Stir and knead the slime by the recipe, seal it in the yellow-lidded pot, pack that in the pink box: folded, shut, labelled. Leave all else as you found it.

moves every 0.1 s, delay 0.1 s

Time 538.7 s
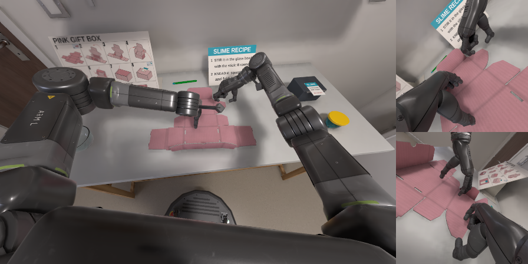C559 R529627369491600499400491496026t516518608i517575608m506544573r490540566l479539559e567579298 L495625343500600500489500401086t515503625i521402626m504403625r488402621l472403606e415558311 E506554

R500499498t500499499i499502500m500500501r500500501l500500501
hold
hold
hold
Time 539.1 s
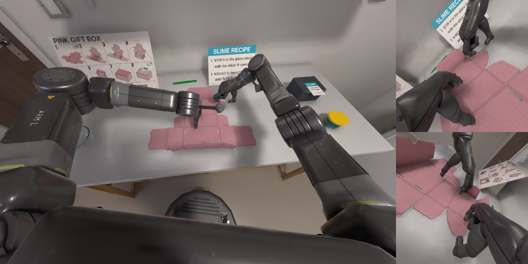C559 R529627369492600499400492496026t516519606i516575607m506544574r490540566l479539560e568579298 L495625343500600500489500401086t515503625i521402626m504403625r488402621l472402606e415558311 E506554

hold
R500498499
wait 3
R499504498 L500504499
R499510498 L500509500
R498514498 L500512499
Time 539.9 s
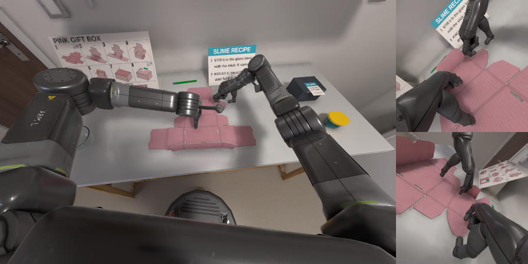C559 R529629369492600499400492497026t516518606i516576607m506544574r490540566l479539560e567580298 L495626343500600500489500401086t515503625i521402626m504403625r488402621l472402606e415559311 E506554

R498512498 L500512500
R499507498 L500512499
R500502499 L500515498
R496500500 L499516497498500501500m501498501
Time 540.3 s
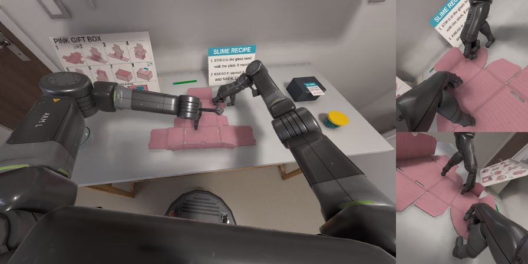C558 R528633369492600499400492496026t516518606i516576607m506544574r490540566l479539560e565580299 L495628345501600502490502401087t514506624i521402626m503405624r488402621l472402606e416561312 E506554

R491500500 L499516497m501497501
R488500500 Lt501497500m502496502
R489499501500500499500 Lt502496500m502495502
R488497500500500493500
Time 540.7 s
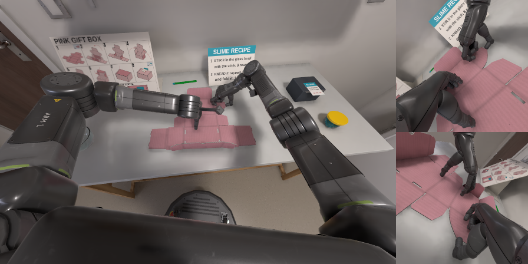C558 R525633370493600500400493497029t516516607i516576607m506544574r490540566l479539560e564580300 L495628346500600501490501400088t514507624i521402626m503406624r488402621l472402606e416561312 E506554

R488495500501499486500t500503499 Lt502495501m502494503
R489494500501499485500t500505498 Lt503494502i500501500m503493503
R490494500500499488500t500506497
R490495500500500489500t500508496 Lt503493502m503492503
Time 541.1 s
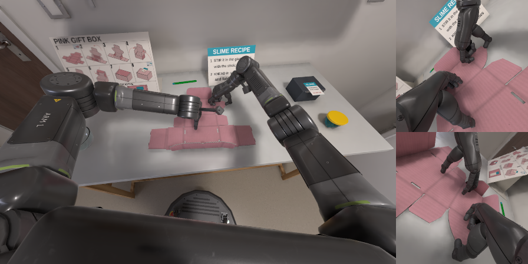C558 R525631369512599500401512496031t516514609i516576607m506544574r490540566l479539560e561579300 L495628346500600502490502400087t514506624i521403626m503406625r488402621l472402606e416561312 E506554

R490496500501500489500 Lt504493501m503491502
R489497499501499489500t500509495 Lt504493501i500499500
R488497499500499488500t500509494 Lt504493501m504490501
R487497500500500487500t499505497i500499500 Lt504492501
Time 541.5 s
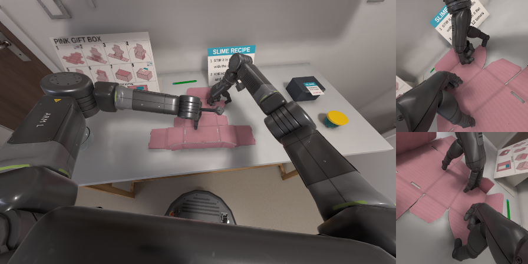C558 R525630370528596501404528497030t516515609i516576607m506544574r490540566l479539560e558576302 L495628345499600502490502400087t514505624i521403626m503405625r488402621l472402606e415561312 E506554

R487498500500500487500t500507498i501494499m500500498r500500498l500500498 Lm504490501
R486498499501499488500t500511497i502490497m500500497r500500497e486490503 Lt505492502m504490501
R487498500502499489500t500515496i501490497l501500497e490490503 Lm504490501
R489499500502500489500t500515496i500495498m500500497r500500497l501501497e490491502 Lm504490501
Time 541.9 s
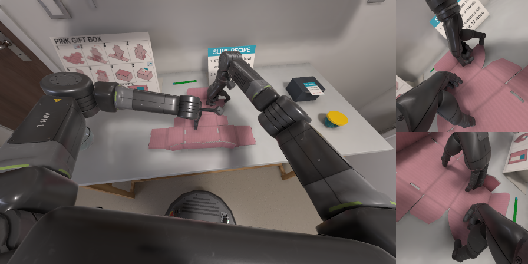C558 R524629370545589503411545498028t516513610i518567605m506544571r490540564l479539558e554572303 L495628345500600502490502400087t515505624i521402626m504404625r488402621l472402606e416561313 E506554

R488500500503500489500t500507496i498509503m500500502r500500502l500500502e489491502 Lt504492502m504490501
R487499500504500487500t500508495r500500502l500500502e488490501
R487497500505500487500t500509494m500500504l500499503e489491502 Lt505492501
R494495499504499496500t500509493i499505501r500500501e508497501 Lt503495501m501495501
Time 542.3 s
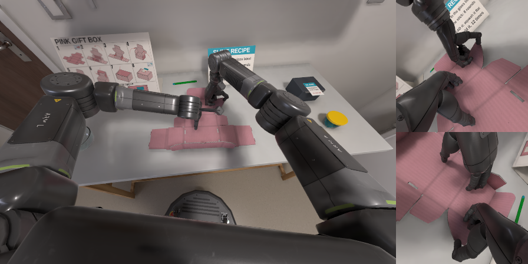C558 R523627370560580507420560502030t516513609i517573607m506544573r490540565l479539559e550568305 L495628346500600502490502400087t514504625i521402626m505401625r488402621l472402606e416561313 E506554

R501492500503498507500t500509493i499504501 Lt501494501i500502500m499501500
R508490500502499513500t501508493i500501500 Lt501490502i500505501m499504500
R512490500502499514500t501505495 Lt501487502i500506501
R515495500502498515500t500500499i500499500 Lt501487502m500503501
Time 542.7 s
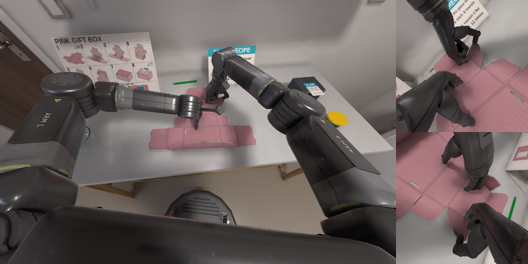C558 R525623370549587511413549502021t517524603i516576608m506544574r490540566l479539559e564570303 L496628345500600501490501401087t514505624i521405626m504403624r488402621l472402606e416561312 E506554

R516504500501498516500t499495503 Lt501489501i500503500
R516510500501498517500t499494504
R514510501501498517500 Lt501490501m500502501
R509509501501498516500t500498501 Lt502491501i500502500
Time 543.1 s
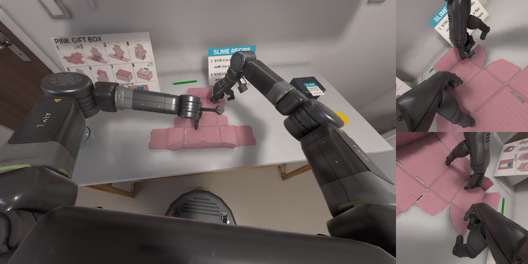C558 R530626370529595514404530500025t516520606i516576608m506544574r490540566l479539559e573574300 L496629345500600501490501401087t513506624i521405625m504403624r488402621l472402606e416561312 E506554

R503508500501498515500 Lt502492501i500501500m500501501
R500507500501498514500 Lt502494501
R500507500500498513500 Li500500501
R500504500500499509500 Lt502495501m500500501
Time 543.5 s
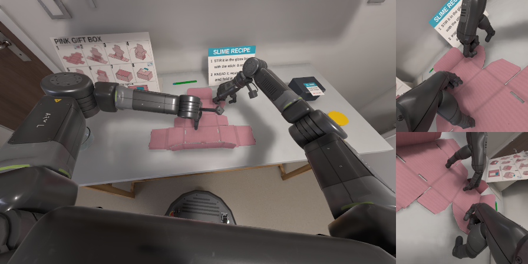C558 R530629370506599516400507497026t517519606i516576608m506544574r490540566l479539559e579581295 L496629346500600501490501401087t513506624i520404625m504403624r488402621l472402606e416561312 E506554

hold
Lt502496501i501499499
hold
hold
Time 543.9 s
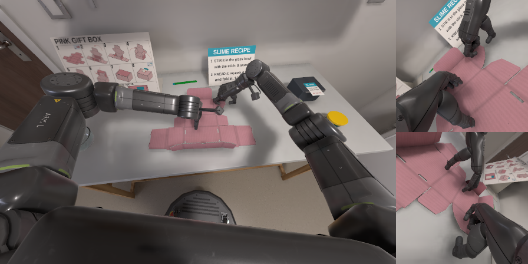C558 R530630370503599516400503497026t517519606i516576608m506544574r490540566l479539559e579582295 L496629346501600501490501401088t513506623i520404625m504403624r488402621l472402606e416561312 E506554

hold
R499501501 Lt502496501
R499502502
hold
hold
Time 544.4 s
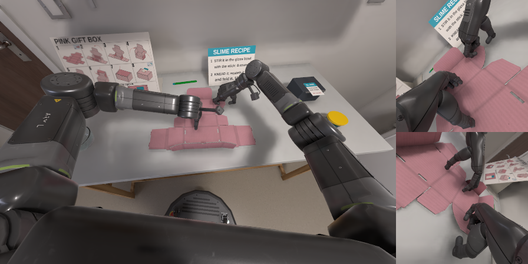C558 R530630370503599516400503497026t517519606i516576608m506544574r490540566l479539559e578582295 L496629346500600501490501401088t513506623i521404625m504403624r488402621l472402606e416561312 E506554

hold
R499501501500499502500
R499503501500498504500
R498505501500498510500
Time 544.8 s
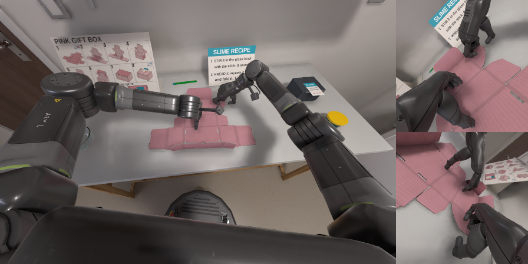C558 R529631370500599516400500496026t517519606i516576608m506544574r490540566l479539559e578582295 L496629346500600501490501401088t513506623i521404625m504403624r488402621l472402606e416561312 E506554

R497506500500497515500
R492504500501498513500
R488501500502499508500
R486499500502499505500
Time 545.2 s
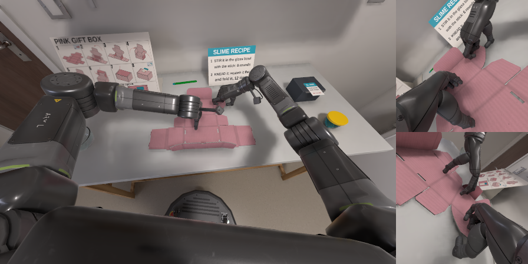C558 R526632370483597517402484493026t517519606i516576608m506544574r490540566l479539559e576586294 L495629346500600501490501401088t513506623i521404625m504403624r488402621l472402606e416561312 E506554

R488496500503499505500
R490489500506499505500
R492483499508499505500
R489480499509499505500
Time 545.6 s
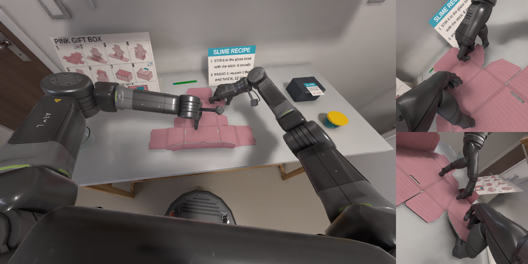C558 R521628370476594524403478490026t517518607i516576608m506544574r490540566l479539559e578589292 L496629345500600501490501401088t513506623i521404625m504403624r488402621l472402606e416561312 E506554

R486481498509498505500t499500500
R483484498507497507500
R481487499506497509500
R478491499505496510500
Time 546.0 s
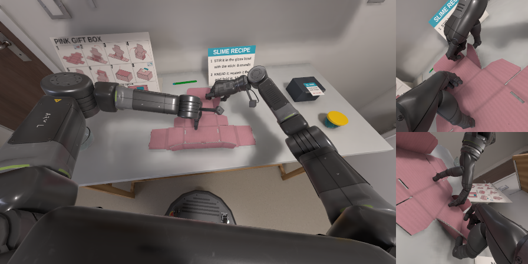C558 R514621370466588533406470484027t516518607i516576608m506544574r490540566l479539559e579592290 L495629346500600501490501401088t513506623i521404625m504403624r488402621l472402606e416561312 E506554

R477494498505496510500
R478499498504495511500t499501499
R479505498501495511500
R482509498500495511500
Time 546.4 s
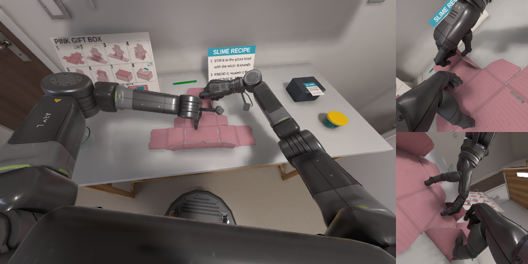C558 R506620369453581535412459477027t516518607i516576608m506544574r490540566l479539559e575595289 L495629346500600501490501401088t513506623i521404625m504403624r488402621l472402606e416561312 E506554

R484512498499496509500
R489515499500497507500
R492515500500498505500t501500500
R496513500
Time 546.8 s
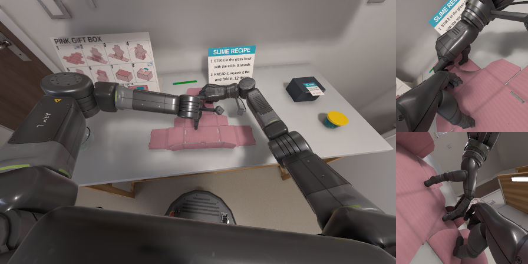C558 R500624368441574532419448472026t515519606i516576608m506544574r490540566l479539559e568597290 L496629346500600501490501401088t513506623i521404625m504403624r488402621l472402606e416561312 E506554

R498510500
R499507500t501500500
hold
Rt502499500
Ri500498499
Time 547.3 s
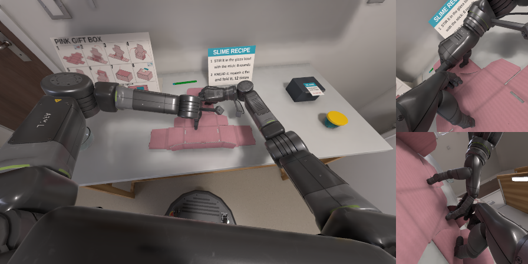C558 R499626369440574532420447472026t516519606i516576608m506544574r490540566l479539559e565597290 L495629346500600501490501401088t513506624i521404625m504403624r488402621l472402606e416561312 E506554

hold
Rt502499501
Rt503499501
hold
R500506500i500499500
R500506500499499501500
hold
